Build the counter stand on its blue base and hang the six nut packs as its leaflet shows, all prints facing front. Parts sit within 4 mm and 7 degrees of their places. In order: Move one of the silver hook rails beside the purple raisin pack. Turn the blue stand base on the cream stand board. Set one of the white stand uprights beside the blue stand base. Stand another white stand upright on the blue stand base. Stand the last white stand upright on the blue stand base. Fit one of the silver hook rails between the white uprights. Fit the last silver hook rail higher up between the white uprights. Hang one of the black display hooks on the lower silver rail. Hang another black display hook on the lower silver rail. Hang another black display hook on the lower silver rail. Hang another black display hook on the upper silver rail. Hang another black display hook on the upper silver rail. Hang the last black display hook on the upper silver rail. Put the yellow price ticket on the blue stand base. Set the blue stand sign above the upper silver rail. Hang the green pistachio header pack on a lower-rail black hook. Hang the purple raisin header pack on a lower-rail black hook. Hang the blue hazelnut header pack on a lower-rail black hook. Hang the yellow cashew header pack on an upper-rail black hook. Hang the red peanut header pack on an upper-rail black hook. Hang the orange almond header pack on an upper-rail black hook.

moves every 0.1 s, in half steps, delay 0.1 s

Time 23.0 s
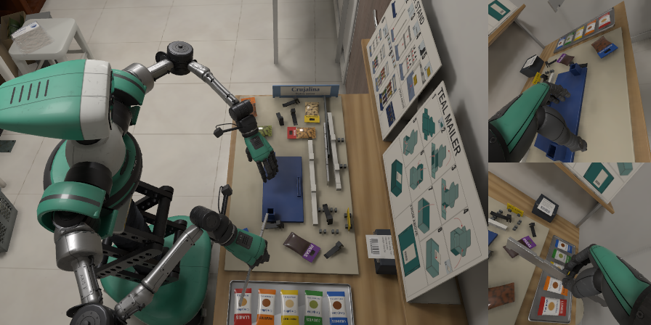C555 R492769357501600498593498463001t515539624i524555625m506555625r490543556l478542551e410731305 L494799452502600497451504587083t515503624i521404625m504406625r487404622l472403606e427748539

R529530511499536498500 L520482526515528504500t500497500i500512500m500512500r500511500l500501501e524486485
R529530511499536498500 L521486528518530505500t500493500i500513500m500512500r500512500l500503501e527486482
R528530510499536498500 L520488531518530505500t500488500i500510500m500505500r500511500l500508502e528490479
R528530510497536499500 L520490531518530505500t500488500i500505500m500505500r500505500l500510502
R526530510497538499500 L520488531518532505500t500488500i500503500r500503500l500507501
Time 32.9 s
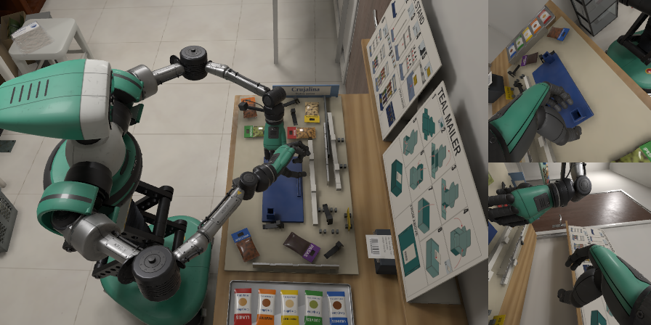C555 R529761422573568508532457584046t515516624i524577625m507578626r490540566l479539559e439721330 L505797469501596529506471596046t515483624i521423625m504423626r488422622l472420609e441744527

R488564457532564564500e505502507
R477564462527560558500e506500508
R470558465520554552500e506498508
R465550469515548546500e502494506
R463542475510542539500
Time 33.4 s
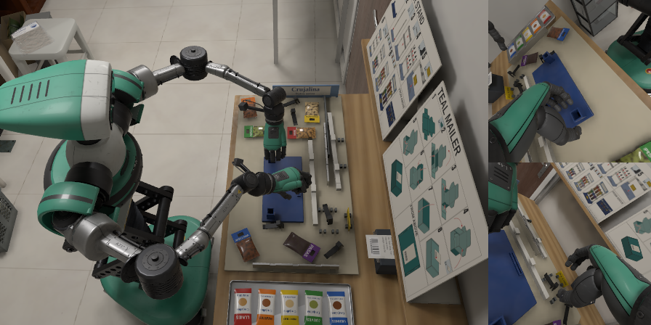C555 R521779412529596500587474541046t515516624i524577625m507578626r490540566l479539559e440722332 L505797469501596529506471596046t515483624i521423625m504423626r488422622l472420609e441745527

R463534481508534534500
R468530486506528528500
R478520490502520521500
R486512493501512513500e502494506
R492504497501506506500
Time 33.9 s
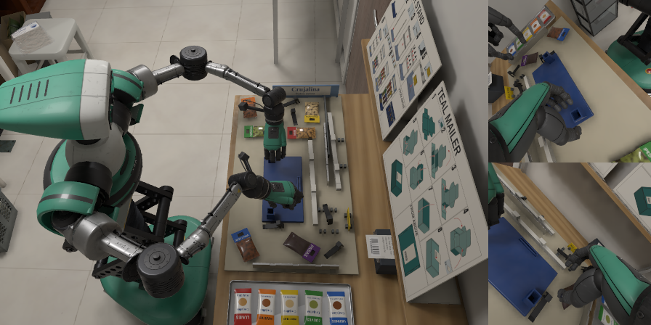C555 R513786408506600501598494518046t515516624i524577625m507578626r490540566l479539559e440722332 L505797469501596529506471596046t515483624i521423625m504423626r488422622l472420609e441744527

hold
hold
R500500500
hold
R494504502496504500500
R486514508492510501500
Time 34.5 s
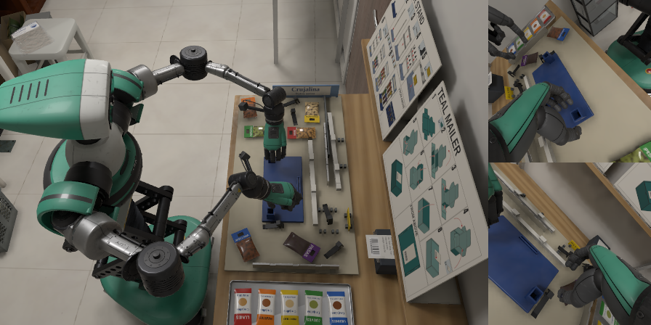C555 R512787408505600500599495516046t515516624i524577625m507578626r490540566l479539559e441721333 L505797469501596529506471596046t515483624i521423625m504423626r488422622l472420609e441744527

R478526514486516502500
R469536518480522504500
R468540521480522504500 L500506500497500499500
R473546518482520504500 L504518498495500498500
R479546511486516502500e519514544 L504526498495500498500
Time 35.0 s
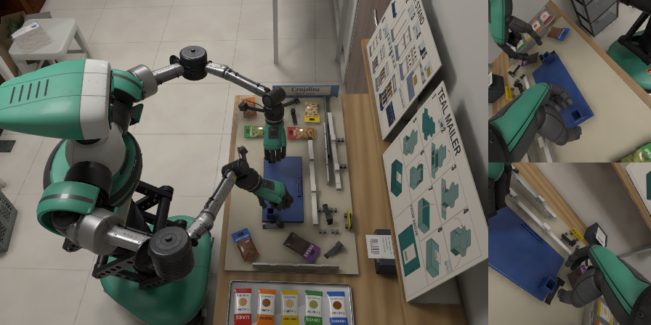C555 R504798412500598482600500497046t515516624i524577625m507578626r490540566l479539559e447723345 L505799469502596526506474596046t515483624i521423625m504423626r488422622l472420609e441745527

R487542506492508501500e512514528 L502526499
R494536502e507514517 L500524500
R498532501498502501500 L500524500
R498528501 L499524498
R500526500500500500500 L500524500
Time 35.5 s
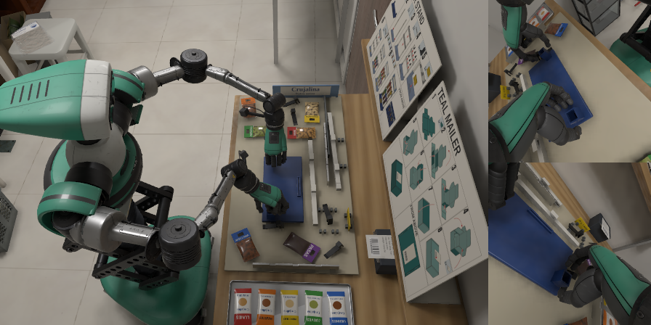C555 R503807413498598479600500494046t515516624i524577625m507578626r490540566l479539559e449727350 L505806468502597526505474596046t515483624i521423625m504423626r488422622l472420609e440748527

R500522500 L500520500
hold
hold
hold
hold
hold
